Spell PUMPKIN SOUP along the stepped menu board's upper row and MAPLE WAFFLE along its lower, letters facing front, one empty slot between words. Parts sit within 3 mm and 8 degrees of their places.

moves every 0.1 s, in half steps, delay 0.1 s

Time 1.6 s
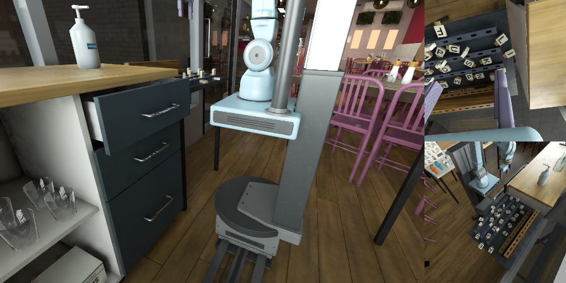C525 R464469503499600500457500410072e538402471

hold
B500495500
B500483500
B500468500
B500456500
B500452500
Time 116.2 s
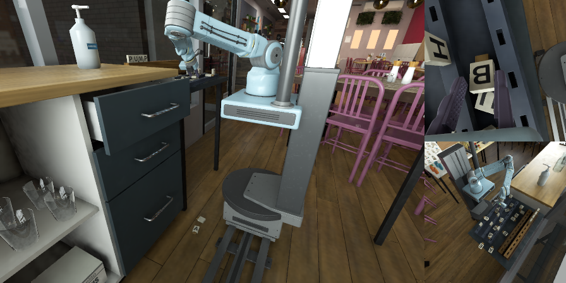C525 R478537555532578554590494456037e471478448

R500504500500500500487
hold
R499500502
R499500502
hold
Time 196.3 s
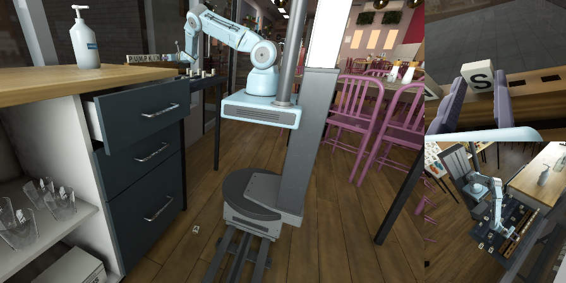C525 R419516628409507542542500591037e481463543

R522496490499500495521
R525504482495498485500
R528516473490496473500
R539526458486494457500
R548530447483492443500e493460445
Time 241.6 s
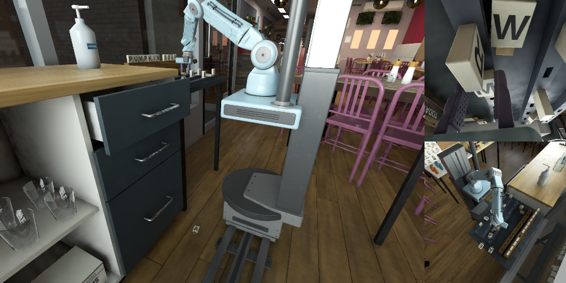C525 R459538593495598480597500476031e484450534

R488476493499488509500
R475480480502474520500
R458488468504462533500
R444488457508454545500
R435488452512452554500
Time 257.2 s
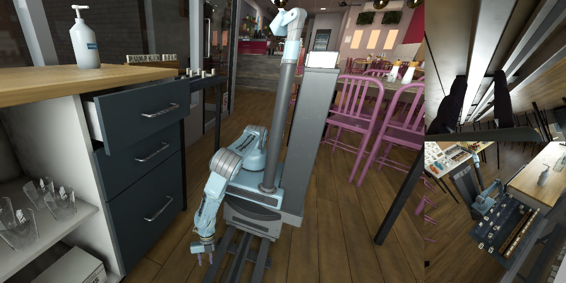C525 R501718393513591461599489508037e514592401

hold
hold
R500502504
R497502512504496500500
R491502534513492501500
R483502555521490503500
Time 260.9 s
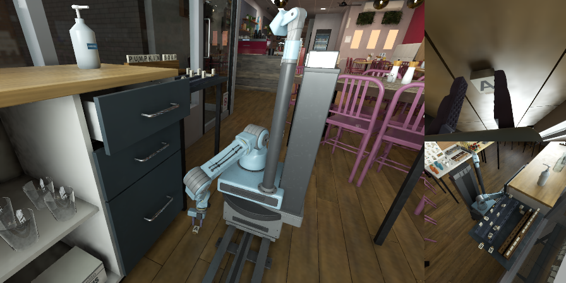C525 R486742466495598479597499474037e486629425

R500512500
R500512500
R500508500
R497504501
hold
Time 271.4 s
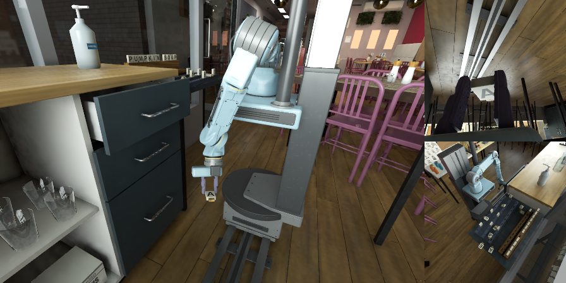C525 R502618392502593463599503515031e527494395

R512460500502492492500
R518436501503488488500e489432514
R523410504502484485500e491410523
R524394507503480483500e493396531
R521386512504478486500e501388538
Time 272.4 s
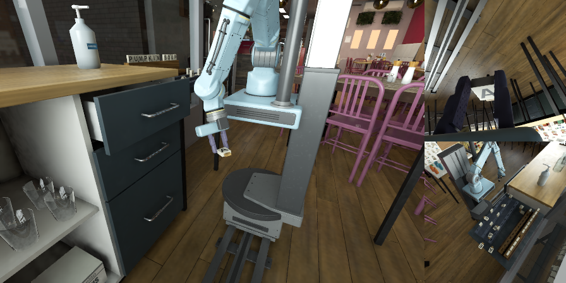C525 R511569398529592474588485546031e531445413

R485390540498468511500e540412561
R471394545496468519500e538418565
R459404550496468523500e532428568
R449410554493466526500e524434573
R440412557488466528500e515440579
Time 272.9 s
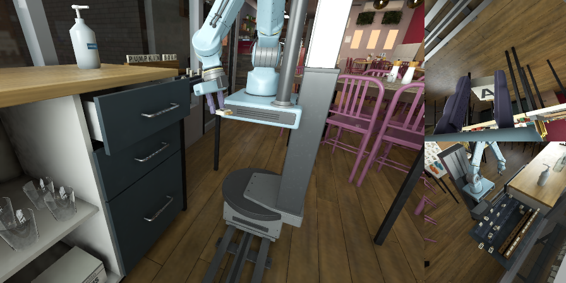C525 R504541410522595479572499570031e540423431

R436416560485468528500
R433422560485468528500
R433428560484468527500
R429430565481468528500
R429436567479472527500
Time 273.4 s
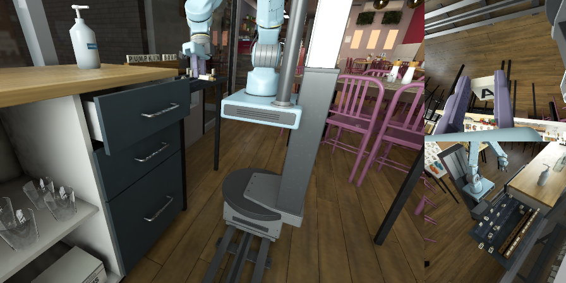C525 R487519427504595469543527586031e540410455

R427440571479474527500
R427446571479476527500
R426454577482478526500e476496537
R427464582486484527500e471502525
R429472588489496531500e471502525
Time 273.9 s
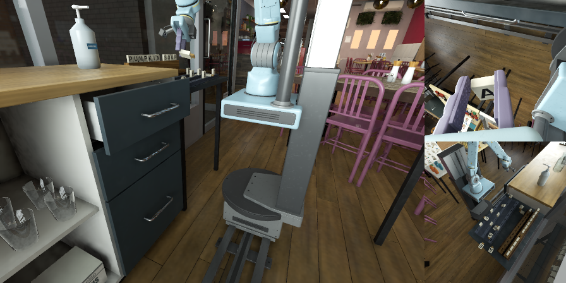C525 R466504448489586451513550585031e534407469

R431480596491506534500e476502525
R433484600496516537500e480500525
R437486602501524540500e486500524
R441486607507528544500e486500520
R441488609508530545500e480504514
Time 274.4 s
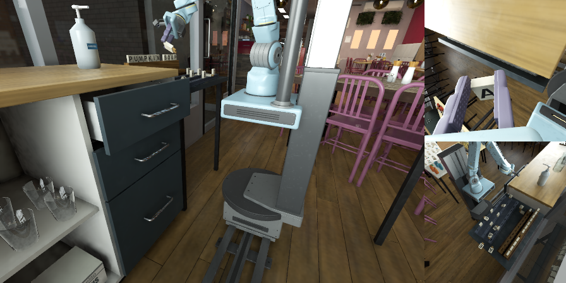C525 R448498475454574451504556582031e528408476

R442490612513530545500e468510507
R444492613516526543500e455518501
R443492610519520539500e440526499
R443494610522516537500e427532501
R447502608527514533500e419540503
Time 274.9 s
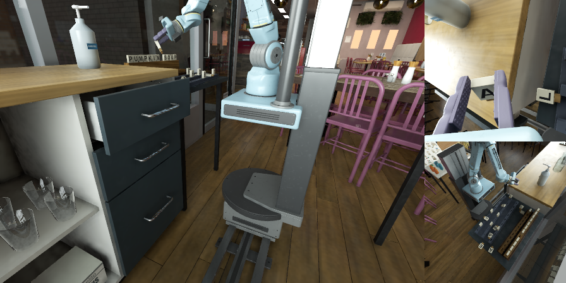C525 R431495509417552478503543590031e514413477

R450512607533514527500e415548502
R453526609539522521500e412560491
R459536611541532517500e407572479
R461544605540540519500
R457550603537542520500
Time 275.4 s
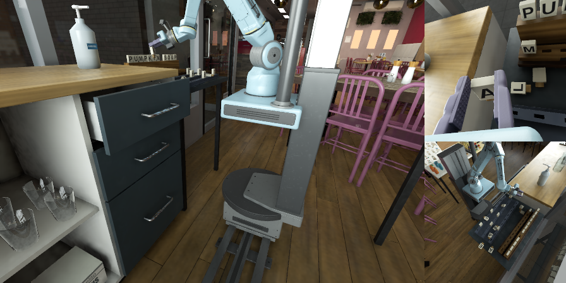C525 R418503540408535516521511597031e489432474

R449556589527538516500
R442558577521532512500
R441552556511520509500
R444540534
R462526517
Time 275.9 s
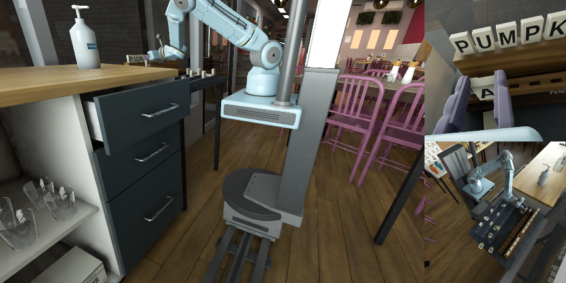C525 R405515558411521542542498591031e470458474

R479514504500500500500
R492504498
hold
hold
hold
R498504496498500499500
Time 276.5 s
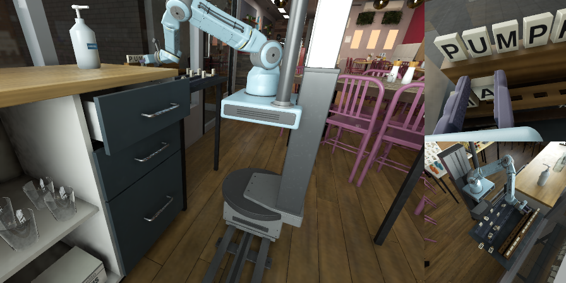C525 R401518560412521542542498591031e468461475

R498508496
R498510496498500499500
R497512498
R498512499
R498510499
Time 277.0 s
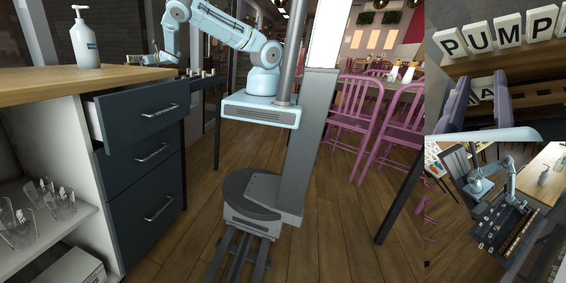C525 R400521559412522542542499591031e467462474

R500508500
R500506500
R498506499
R498504499500500500510
R500502500500500500506
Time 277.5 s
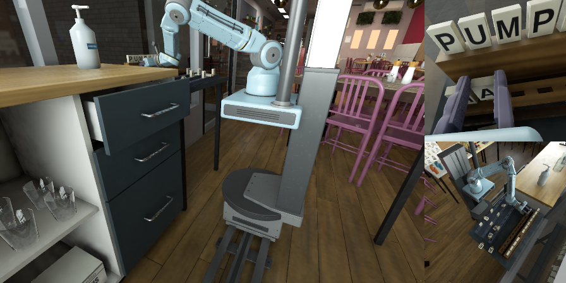C525 R400522559412522542543498590032e467464474

hold
hold
R500500500
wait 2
R501494498
R505488499497502501500
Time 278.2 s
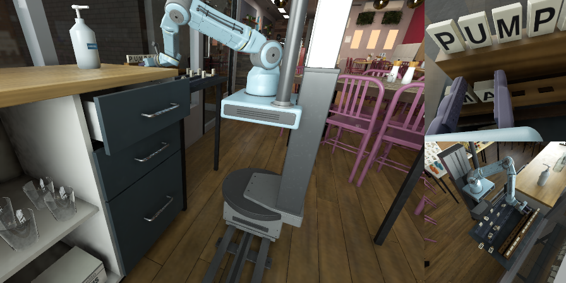C525 R401522559412522542543499590037e467463474

R512480503493504503500
R519474511487508506521
R532472528472520509500
R546470544457532514500
R559470554446542516500
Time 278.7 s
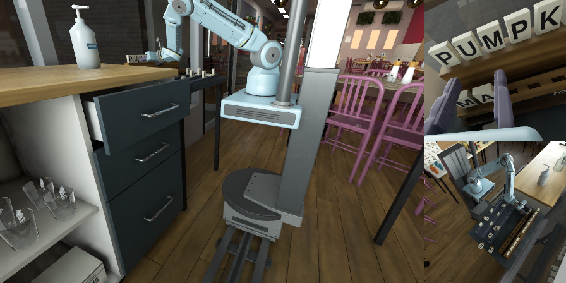C525 R408515565417525550555521581057e472452478

R565474560440548515500
R567478559439548512500
R569482560439550508500
R568488557439552505500
R567494556442552503500
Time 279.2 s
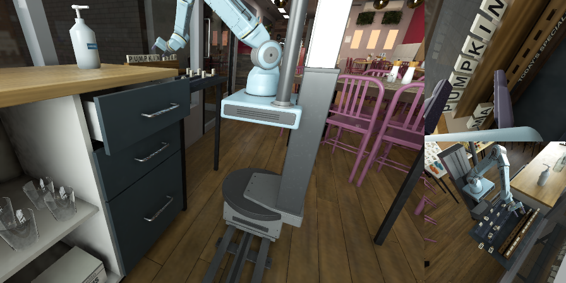C525 R426510581441551563576561523058e488431495

R568500555446552500500
R568508555444554499500
R569518553445556498500
R567526552446558496500e528502578
R566534549448562497500
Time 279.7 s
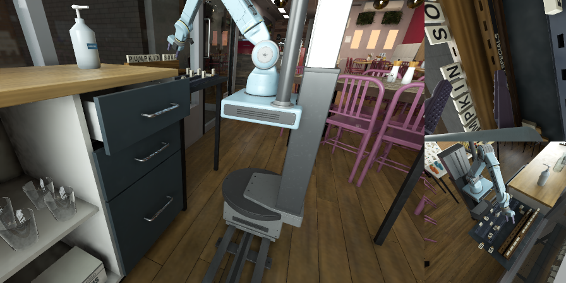C525 R447514598475584548566551445058e502424519

R568540550448564497500
R570544551451566496500
R568548550453570497500
R565552548456572499500
R565554548461570500500
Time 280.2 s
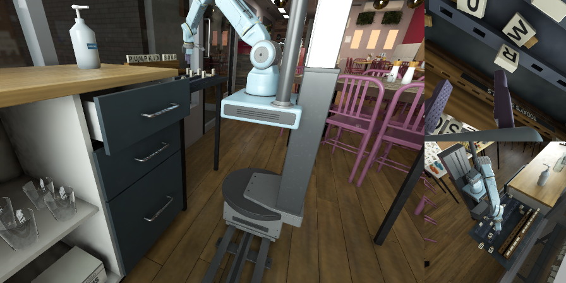C525 R464525610496598518520519404058e501435539

R554550542468562499500
R538538530477548500500
R522528518487530502500
R509522508496512500500
R502516501
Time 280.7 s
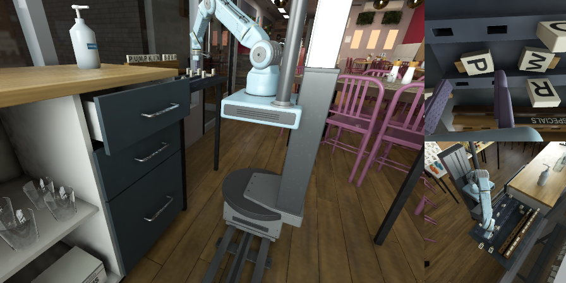C525 R473536618499600500481499402058e501445551

R500512500500500500500
R500506500
hold
R500500500
hold
R500502500
R502516501
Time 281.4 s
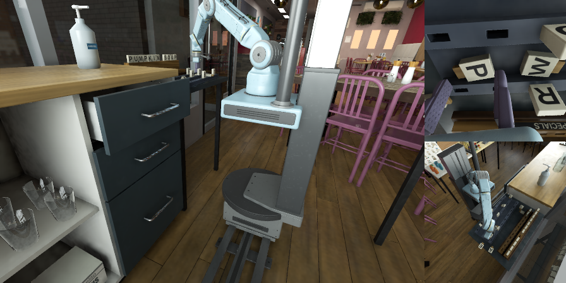C525 R473537618499600500481499402058e501446552

R502530501
R501528503
R501518503
R501508503
R500504500502500501487
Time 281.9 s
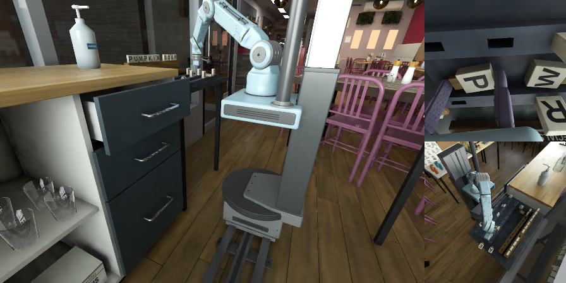C525 R474543618499600500481499402058e500449554

R500502500
hold
R501500503
hold
hold
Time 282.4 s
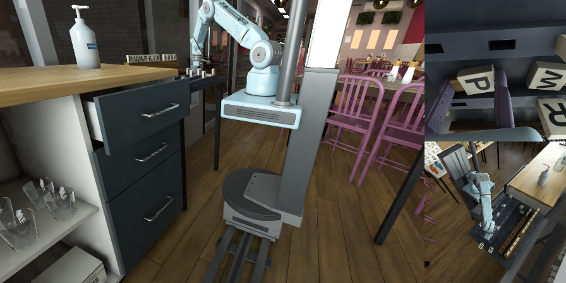C525 R474543619499600500481500402052e500449554

R500500500498500499490
hold
hold
R500496500
R500490500
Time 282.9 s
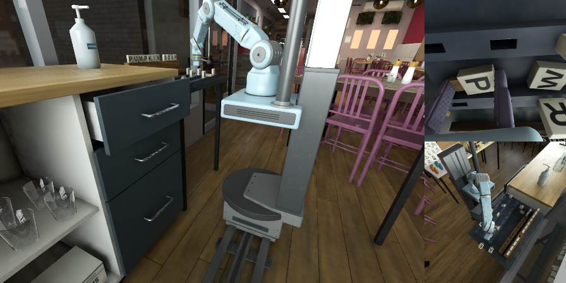C525 R474543619499600499481499402052e500449554

R500480500502498501500
R497470501502494501500
R494460506501476498500e504490493
R487458513500458500500e508494502
R484478516500442500500
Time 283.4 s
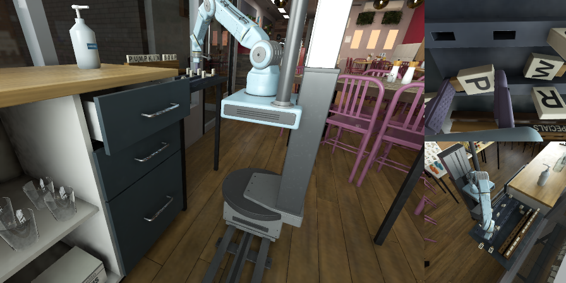C525 R472535620499600500499500400052e501446553

R485504517500438500500
R488522512500456500500
R494524506500478500500
R499516502
R499512502500498500500
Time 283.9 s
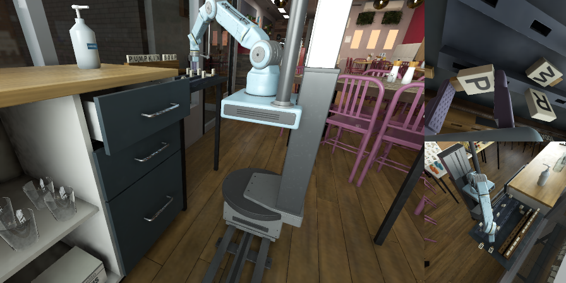C525 R470538622500600500533500406052e503450557

hold
R500504500500500500510
R500502500500500500506
hold
R500500500
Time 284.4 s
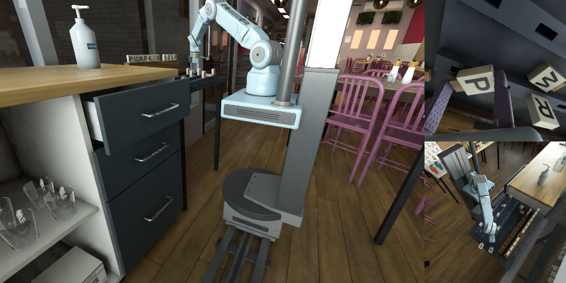C525 R470539623500600500533500406058e502451558

hold
hold
hold
R501492498
R501482498500502500500
R499470497502508501500
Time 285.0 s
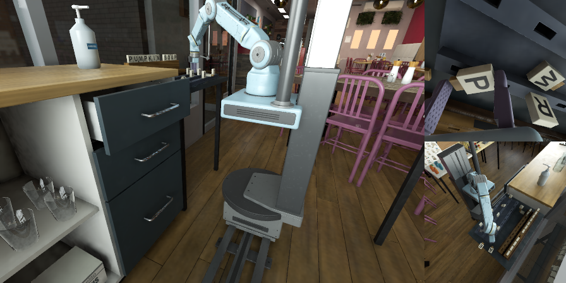C525 R470537622500600500533500405058e503450557

R499466497501518503479
R496478495501542505500
R493494496504568509500
R489502496505588510500
R489502496506602513500e468496464
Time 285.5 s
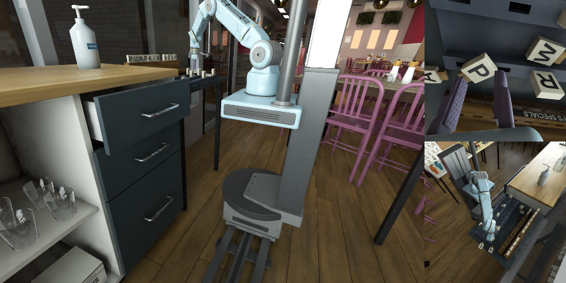C525 R468533621493600506473504404037e501446552

R489506496506608513500e462500459
R490504497506604513500e461504460
R492504498504596512500e460508462
R493504496504582509500
R497504498503554507500
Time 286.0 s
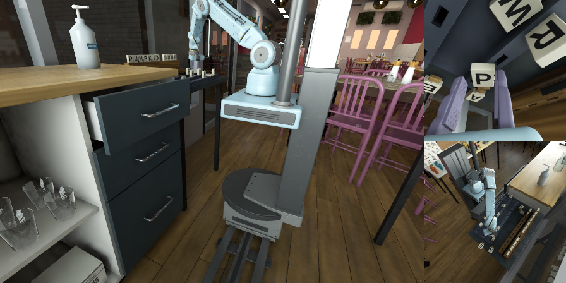C525 R466534620492598517411501455037e491447541

R498502499502526504500
R499500502502512501500
hold
R500500500
hold
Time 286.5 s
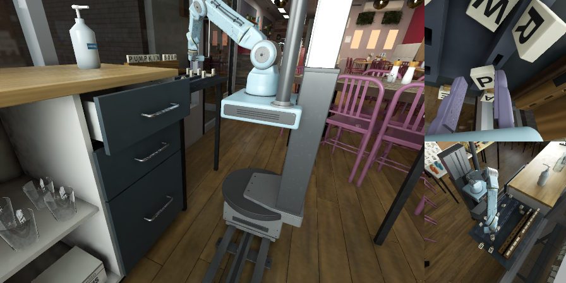C525 R466534620493598520406500467037e489448539

R500502500
R500514500
R501524503
R501522503
R502514501
R503508499
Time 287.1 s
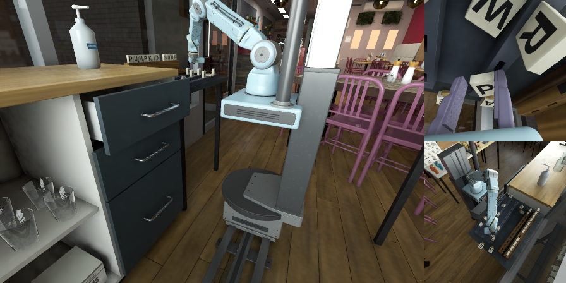C525 R466538621493598520406500467037e488450541

R503504499501500498487
hold
R502500501
hold
hold
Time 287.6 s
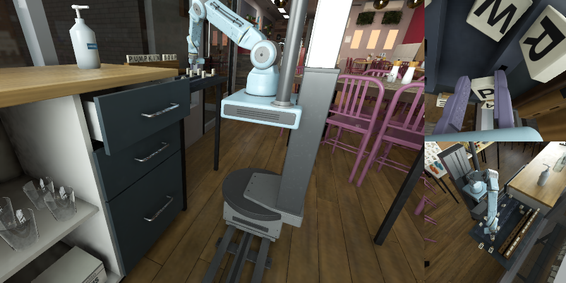C525 R466539621493598520406501467031e488450541

hold
R500500500500500500490
hold
hold
R500492500
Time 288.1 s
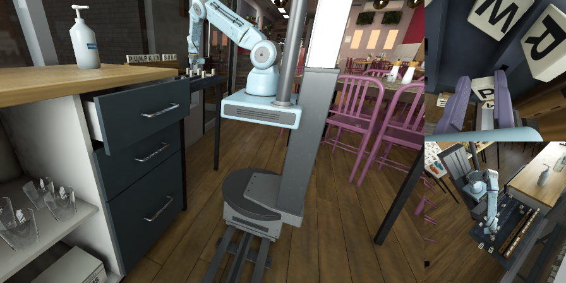C525 R466539621493598520406501467031e488450541

R500482500
R498468499501496498500
R494460494500488496500
R488464486504468486500
R480472479506448478500
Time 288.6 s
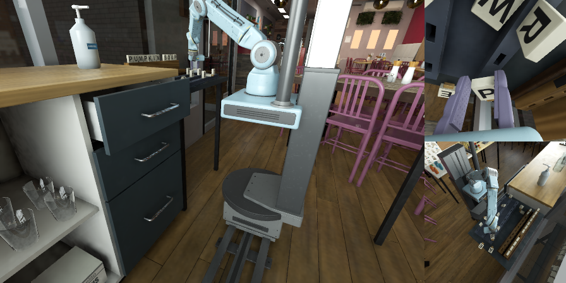C525 R465531619496598521411506456031e489446538

R473476472511432474500
R469478470515424474500
R464476467520418475500
R461478467522418478500e502472454
R463478468525424485500e509468458
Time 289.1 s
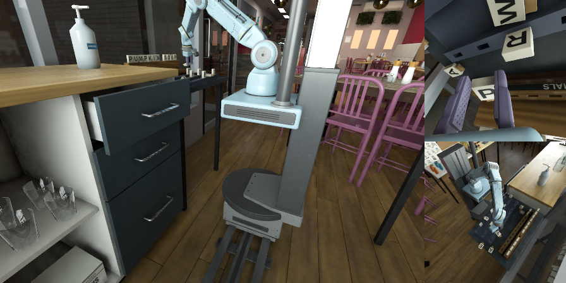C525 R457525612501594533459530414031e489440528

R460480469527426490500e517464464
R458478468528426491500e523462469
R460480466531432495500
R460482466534434497500
R458482468535436500500
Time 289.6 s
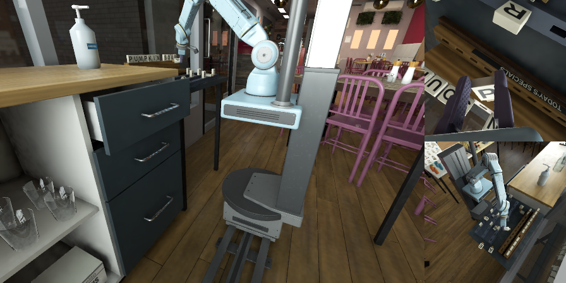C525 R446519603479583552524556421031e495430520

R457482467537438501500
R458482465538440502500
R456486464541442501500
R458488465543446502500
R456494464546448502500
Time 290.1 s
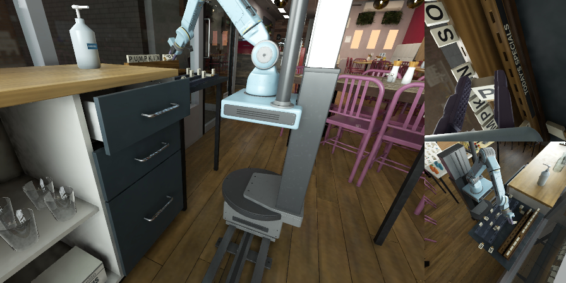C525 R434515593447562558557577471031e497427516

R458496465547452503500
R459498464548454501500e469522486
R460500462550456498500e469526486
R459502464554460495500e461532479
R460502462557462494500
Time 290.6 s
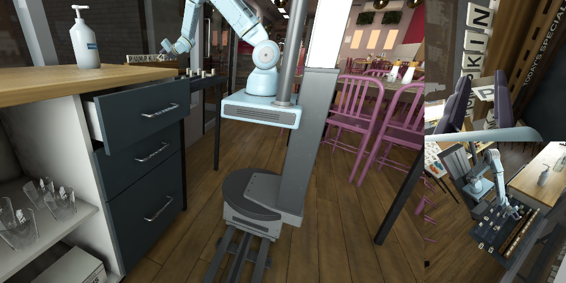C525 R421514582421535550557572540031e488433511

R462502463559464491500
R462506463559468487500
R460508462562472481500
R464510462562476479500
R470508468553484481500
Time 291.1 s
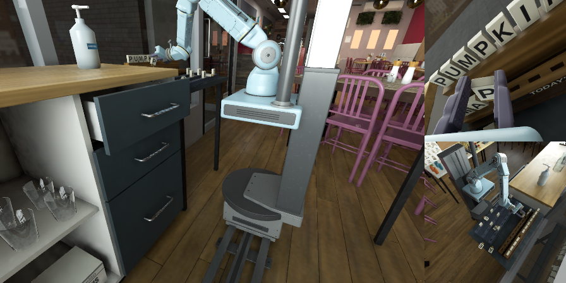C525 R412515573412522541546532583031e477444500

R473508475544488482500
R479512485529494487500
R485514498513498494500
R491512504504500498500
R493510503
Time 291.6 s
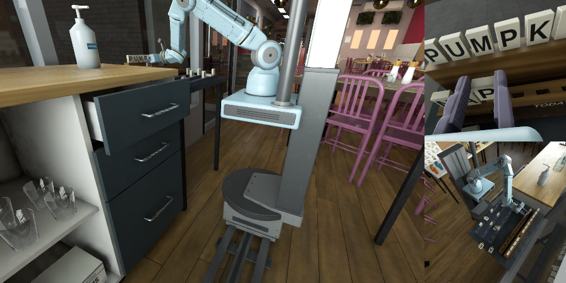C525 R406518568411521541542500591031e472451492

hold
hold
hold
hold
R500504500
R498506499503500499500
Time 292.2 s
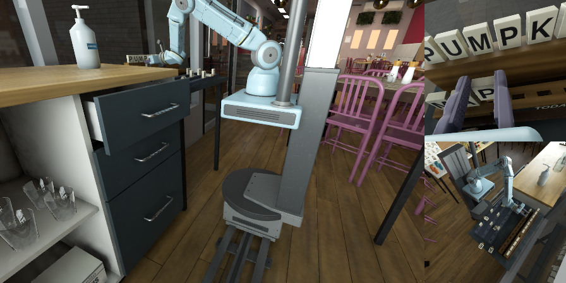C525 R405520569411521541542500591031e471452493

R497510501
R500510500500500500500
R500510500
R500508500
R500506500
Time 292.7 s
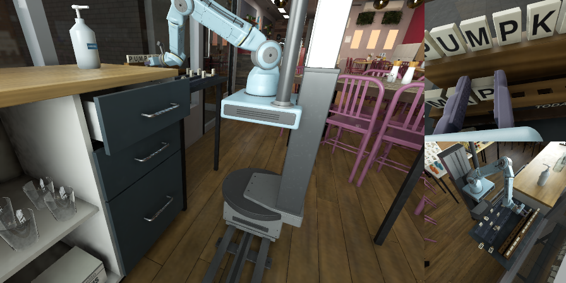C525 R405522569411521541542499591031e470454493

R500504500500500500510
R500502500500500500506
hold
hold
hold
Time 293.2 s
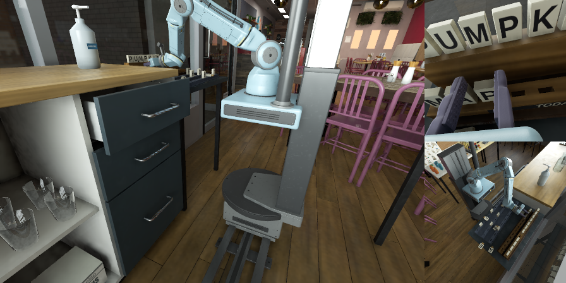C525 R405523569411521541542499591037e470454493

hold
R503494499
R504488498
R509486489494502499500
R517488480483506497500
R530496457466512491500
R543506437448518485500
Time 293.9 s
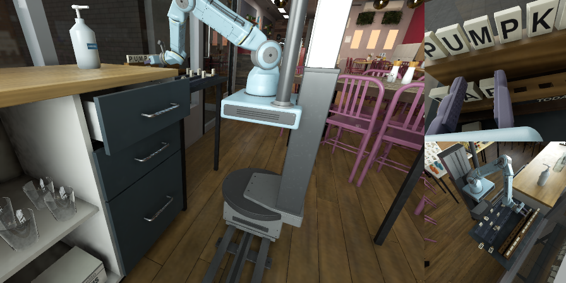C525 R408520565413526542545507589037e475446490

R554512421438524479500
R561514410435528473500
R562514409440532468500
R562514411443532466500
R560512415448534466500
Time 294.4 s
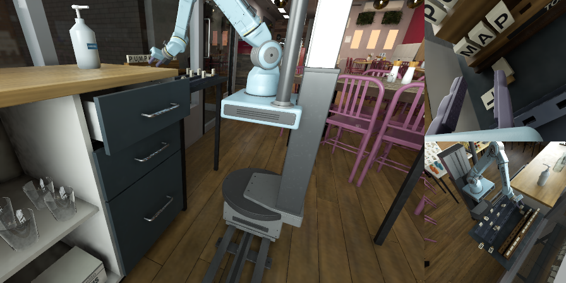C525 R423523542434566535570538560037e496424489

R560510419455536466500
R559510414457540463500
R564510408458546461500
R567508405459552459500
R566508402463556461500
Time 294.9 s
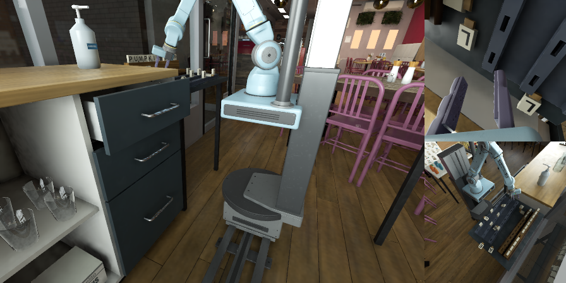C525 R442526516476596516597523506037e507416494

R558508416470554468500
R546504432478546475500
R528506456485532482500
R512514479493516491500
R501516494498506496500
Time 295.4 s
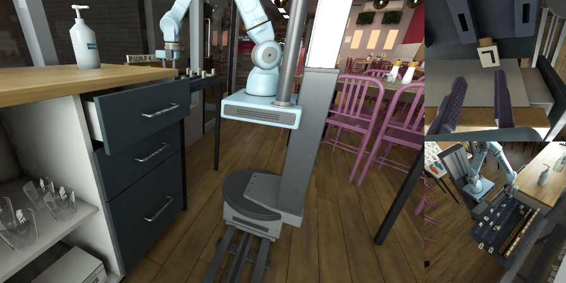C525 R453529500500600503595501469037e507416492

R498514499
hold
R500504500
hold
hold
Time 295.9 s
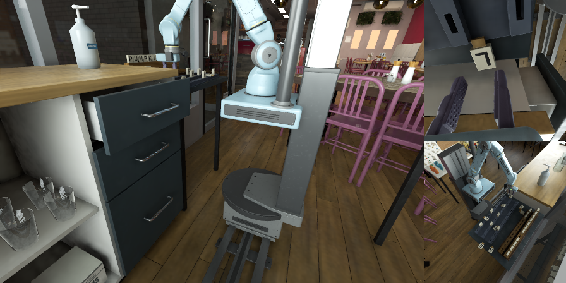C525 R453531500500600502595500468037e505417492

hold
R498536499e475516492
R497566498
R496562500
R499538502
R500520500
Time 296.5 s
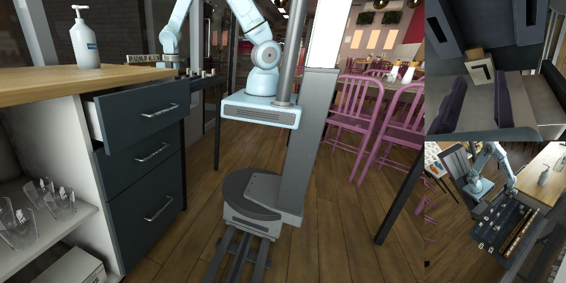C525 R452543500501600502595500468037e497423491

R500508500502500501487
R499500502
hold
hold
R500500500
